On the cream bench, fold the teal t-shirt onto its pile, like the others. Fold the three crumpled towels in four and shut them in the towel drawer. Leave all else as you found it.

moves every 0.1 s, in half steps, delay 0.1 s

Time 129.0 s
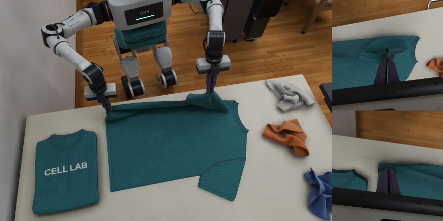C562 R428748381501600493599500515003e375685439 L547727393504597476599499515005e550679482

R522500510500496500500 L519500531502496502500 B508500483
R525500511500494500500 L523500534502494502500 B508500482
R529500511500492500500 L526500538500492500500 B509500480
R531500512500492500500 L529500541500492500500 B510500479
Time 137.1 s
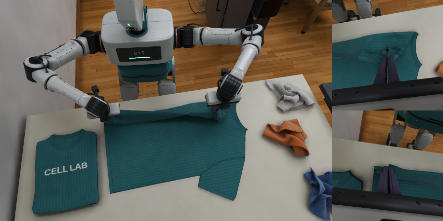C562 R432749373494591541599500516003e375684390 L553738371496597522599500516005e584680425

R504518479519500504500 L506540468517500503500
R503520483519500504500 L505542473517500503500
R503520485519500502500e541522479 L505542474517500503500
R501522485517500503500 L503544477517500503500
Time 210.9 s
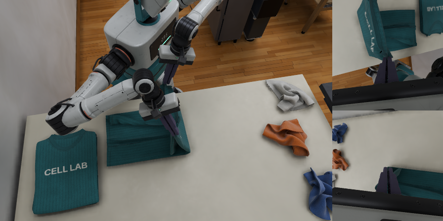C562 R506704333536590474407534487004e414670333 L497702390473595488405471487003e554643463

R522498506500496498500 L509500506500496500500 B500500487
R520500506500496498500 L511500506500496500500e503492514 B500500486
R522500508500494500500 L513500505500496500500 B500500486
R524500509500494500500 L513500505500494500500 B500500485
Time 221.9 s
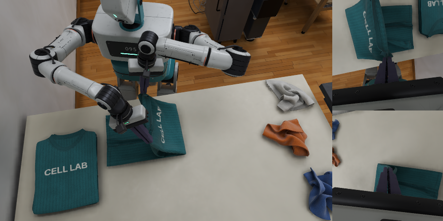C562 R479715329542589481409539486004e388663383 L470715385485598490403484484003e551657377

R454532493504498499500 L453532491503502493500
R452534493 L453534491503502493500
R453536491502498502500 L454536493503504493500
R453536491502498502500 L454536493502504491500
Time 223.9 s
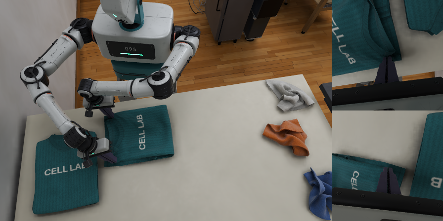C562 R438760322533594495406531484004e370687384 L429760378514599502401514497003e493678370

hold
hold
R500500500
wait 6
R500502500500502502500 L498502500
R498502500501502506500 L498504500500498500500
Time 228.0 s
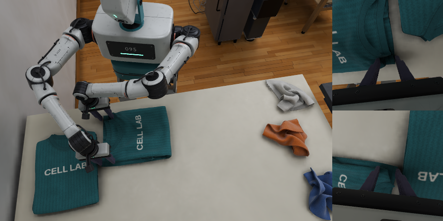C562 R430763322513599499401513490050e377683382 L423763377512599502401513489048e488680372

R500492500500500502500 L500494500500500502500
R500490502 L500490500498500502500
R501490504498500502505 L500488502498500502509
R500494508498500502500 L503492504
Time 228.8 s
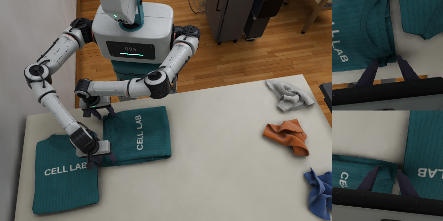C562 R430761324511599499401510490058e376680382 L424760378510599501401510489061e490679371

R500508500 L502510502
R500514500 L500514500
R500516500 L500516500
R500514500 L500514500
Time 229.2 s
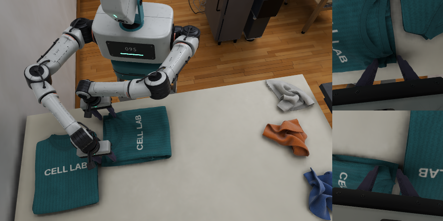C562 R430763324511599499401510490058e376682382 L424763378510599502401510489061e490680371

R500510500 L500510500
R500506500
hold
L500502500
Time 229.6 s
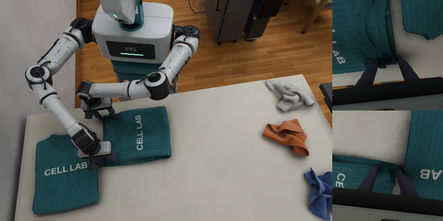C562 R430765324511599499401510490058e376682382 L424764378510599502401510489061e490681371

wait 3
R500502500 L500502500
R500506500 L500504500
L500506500
R500506500 L500506500
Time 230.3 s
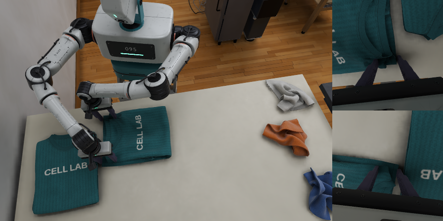C562 R430765324511599499401510490058e376683382 L424765378510599502401511489061e490681371

L500506500
R500506500 L500506500
R500506500 L500506500
R500508500 L500506500
R502508500500500500495 L502506500500500500495
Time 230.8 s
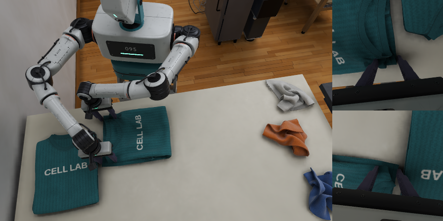C562 R430765324510599498401510490058e376683382 L424765378511599501401511489061e490681371

R504508499
R504508499500500498490 L504506501500500502490
R504508501 L506506501
R504508501500500500495 L506506501502500500490
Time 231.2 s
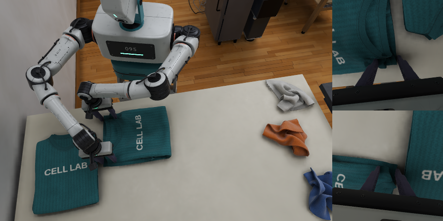C562 R431766324511599498401511490048e376683382 L425765379511599501401511489051e490681371

R506508501 L504508499500498502495
R506508501502500500495 L504508499500500502490
R506508501 L504508499
R504510501500500500495 L502510500500500502494
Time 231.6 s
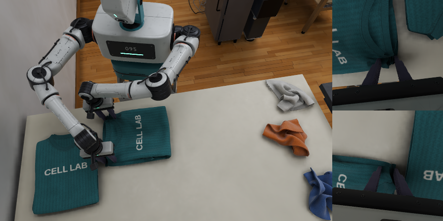C562 R432766324511599499401510490034e378683381 L426765379511599501401511489037e491681370

R506510501 L504508499
R506510501500500500495 L504508499500500502494
R506510501 L504510499
R504510501500500500494 L504510499500500502494
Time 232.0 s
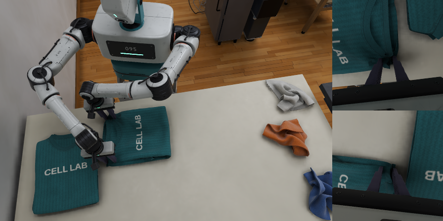C562 R433766324511599498401510490030e378683381 L427765379511599501401511489032e492680370

R506510501 L506508501
R504510501502500500494 L504510499502500502493
R504510501 L504510499
R504510501500500500493 L506508499500500500493
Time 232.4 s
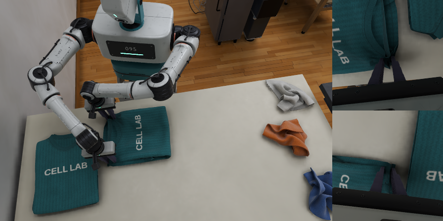C562 R434766324511599498401511490022e378683381 L428765379510599502401511489022e493680370

R506510501 L506508501
R506512501500500500492 L506510501500500500492
R507510503 L508508498
R507510503502500502492 L508508498502500500493
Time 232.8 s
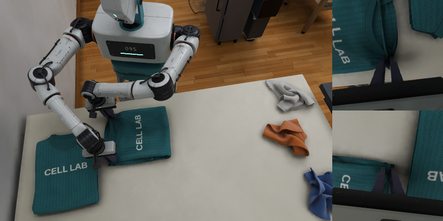C562 R435765324511599498401511490015e379683381 L428765379510599501401510489015e494680369

L508510500
R504514501500500500494 L508510500502500500494
R505512503500498500494 L508508498500500500494
R504512501502498500495 L506508499500500500494
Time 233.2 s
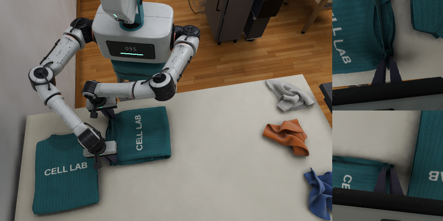C562 R436765324511599498401511490010e379683381 L429765379510599501401510489011e495680369

L506510499502498500494
R500510502 L504510499502498500495
R500510502500500502500
hold
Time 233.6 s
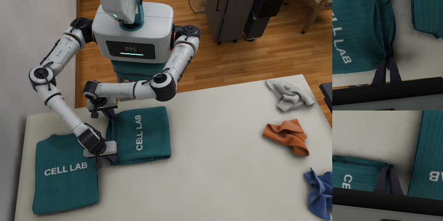C562 R436765324511599498401510490010e380683381 L430765379510600502401510488011e495680369

L504508499
hold
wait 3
R502502502 L504500499
R502492502 L504492499
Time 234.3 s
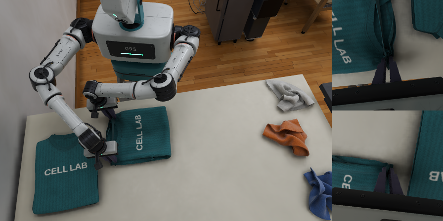C562 R436764324511599498401510490010e380683381 L430764379510600502401510488011e496679369

R502480502 L504480499500500498500
R504468501 L502470500
R506460501 L502464502
R508458500 L504460499
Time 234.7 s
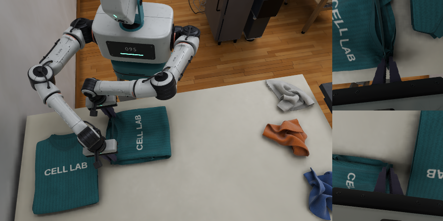C562 R437758325510599499401510490010e380680381 L430758379510599501401510488010e496676369

R508458500498500500500 L506458499
R508460500498500502500 L506458501500500502500
R511460502498500502500 L508460500
R515460501498500502500 L510460500500500502500
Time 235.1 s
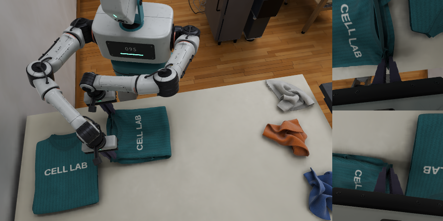C562 R439749325509600497401509490010e382675381 L432749379509600501401509488010e499671369

R516460501496500503500 L513460502500500502500
R519462502 L517462503500500502500
R519464504498500502500 L517464503500500502500
R517468503498502502500 L517468503500500502500
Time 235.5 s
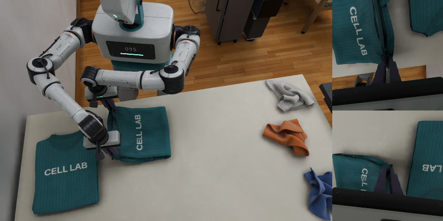C562 R443740325507600495401507490010e385670382 L435740380507600501401507489010e505667369

R515474501 L515474501500500502500
R513482502498500502500 L510482500
R506492501 L504490501
hold
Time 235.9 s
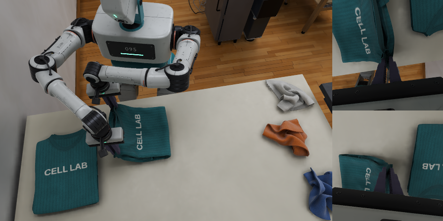C562 R445736326505600494401505490010e388668382 L437736380506600501401506489010e508665369

hold
hold
hold
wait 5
R508484500 L507486503
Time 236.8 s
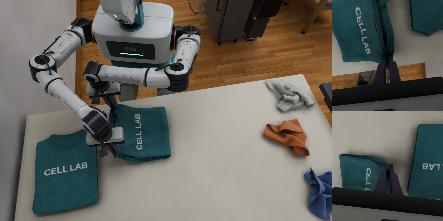C562 R445736326506600494401505490010e387668382 L437736380506600501401506489010e508665369

R515466503498500498500 L515468505498500500500
R522450506498502498500 L524450505498502500500
R524442507498502498500 L528440507500502498500
R524434505496502499500 L530434506500502498500
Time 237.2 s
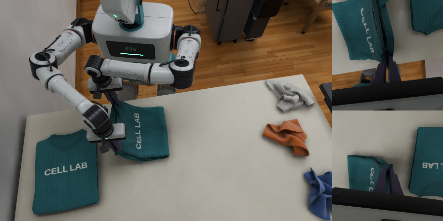C562 R450726327507599492401506491010e390663383 L442726381506600500401506490010e512659371

R519432502496502499500 L532432506498504498500
R514434499496502499500 L529434504497504496500
R510438498496502499500 L524438499
R507442496496502499500 L518442496500502498500
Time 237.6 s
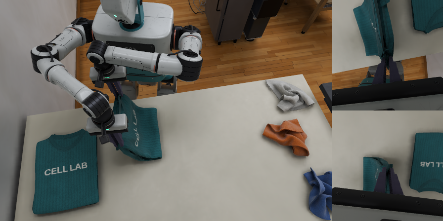C562 R453712327507599489400506492010e394657385 L448711382507600498401507492010e517653374

R505444495495504497500 L513446495498504498500e508466521
R500448492495512495500 L510450490495512495500e500456531
R494450489494518493500 L507452484494518491500e493456534
R487452484494522491500 L506452478492522489500e486458533
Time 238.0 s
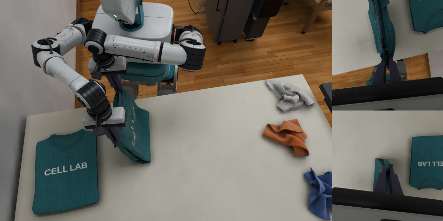C562 R453700325509598484400509500010e396653388 L451700379510599495401510500010e518644379

R477452478494524489500 L509450472492524489500e488460533
R466452472494524489500 L508452468492526489500e489460537
R459454470492526489500 L507456464490526490500e488462541
R455458468492526489500 L506458460490526490500e489468537
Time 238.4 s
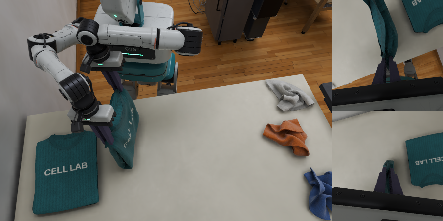C562 R446690319514596477403518518010e392650390 L452689372516598486403519518010e515636387

R452462467492524489500 L508462458490526490500e488474531
R450468465492524489500 L507468456490524490500e489480527
R449476468494526489500 L505476456490524490500e490484522
R451484469492526489500 L503484456490526490500e492492512
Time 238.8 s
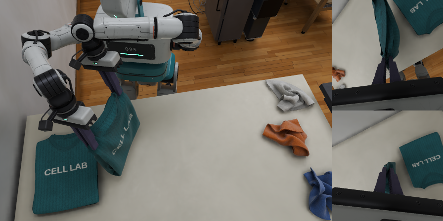C562 R435682312517594469410527534010e387649392 L454682363520595476410527534010e513631393

R453492469492524489500 L503490456490526490500e494500501
R453496471490524490500 L499496453490524490500e495504497
R453498469490524490500 L494498452488524490500
R451498471490522490500 L490498449486524491500
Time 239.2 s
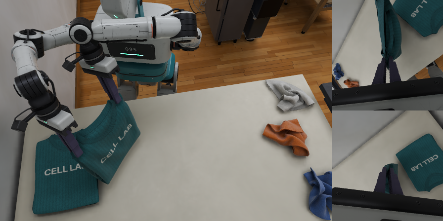C562 R425681305517590459420537548010e380649394 L453681353521591465420537548010e511632393

R449498471490522490500 L487498446486524493500
R449498470488522490500 L483498444486524493500
R447498470488524490500 L478498443486524491500
R445498470490524490500e472502514 L474498442486526491500
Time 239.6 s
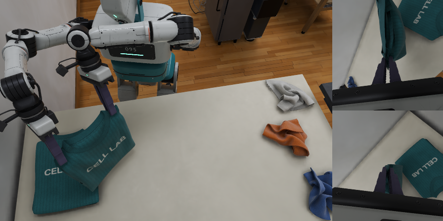C562 R412681298516584448434548558010e372651396 L449680339519585450435549558010e508634391

R445498470490522490500 L474498440488526492500
R447498470488522490500 L473500438488524492500
R447498470488524490500 L471498438486524493500
R447498470489524488500 L469498439486524491500
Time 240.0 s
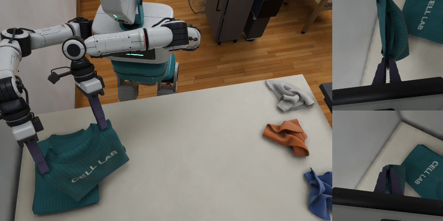C562 R400680291512578439449558564010e366652399 L443680325514579440449558564010e504637389

R447498470489522488500 L471498438486524493500
R445498472488522492500 L471498438485524495500
R447498472488522492500 L471500438485524495500
R450500473487522495500 L469500439485524497500
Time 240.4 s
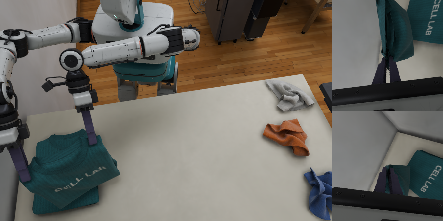C562 R389680286508573432462566565010e362655400 L437680313508572432462566565009e501641386

R447504472487520495500 L467504437485524497500
R449506471487520495500 L465506438485524499500
R450508473487522497500 L463508438485524499500
R452510473487522497500 L463510438487524498500
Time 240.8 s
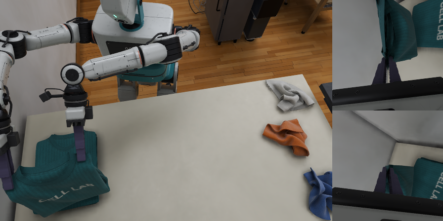C562 R378682280498565424475573564010e359657401 L429681299496565424475573564009e499646382

R450512473489520494500 L461512439487524498500
R452512475489518494500 L461512439485524499500
R457510478489518496500 L464510444485522499500
R466508484491516498500 L471508457490516500500
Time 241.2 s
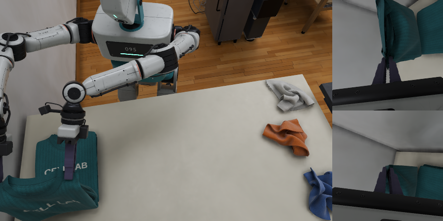C562 R366685274488558420488579560009e358659400 L420684285483557420489580560009e496654378

R475506489493510497500 L480506469494512499500
R487502495496506499500 L489502484
R496500499 L497500495498502500500
hold
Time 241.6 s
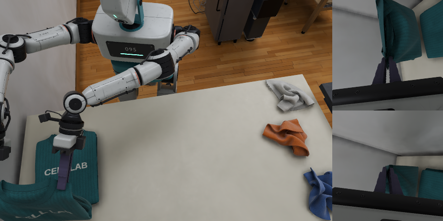C562 R364685273486557419490581558009e358660400 L418685281480556420491581558009e494657377

hold
hold
hold
hold
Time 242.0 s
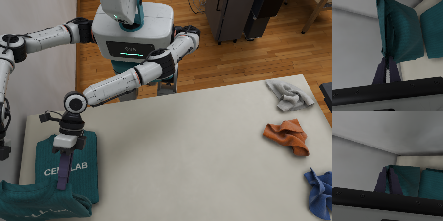C562 R364685273486557419490581558009e358660400 L418685281480556420491581558009e494657377

hold
hold
hold
hold
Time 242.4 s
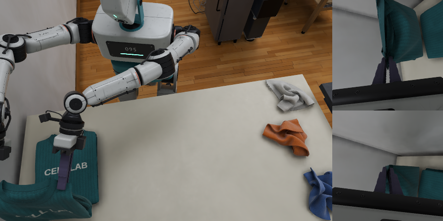C562 R364685273486557419490581558009e358660400 L418685281480556420491581558009e494657377

hold
hold
hold
hold
hold
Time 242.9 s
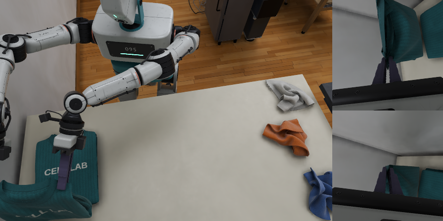C562 R364685273486557419490581558009e358660400 L418685281480556420491581558009e494657377

hold
R503506504e499494504 L503506504
R506516509 L506516509
R509524513 L509524514
